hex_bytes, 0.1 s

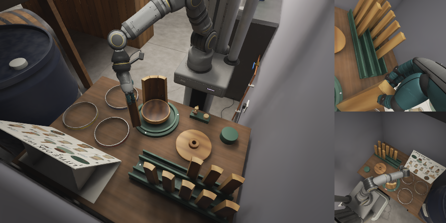R -134 526 483, -1 100 6, 19 6 -98, 12, tips 12 26 104, 21 51 105, 7 51 105. Base. Camera 1557, 1 78 63, 100 -2 0

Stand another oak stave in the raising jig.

82A6FC8147FD7E1639FFF800800800800800800800800800800800800
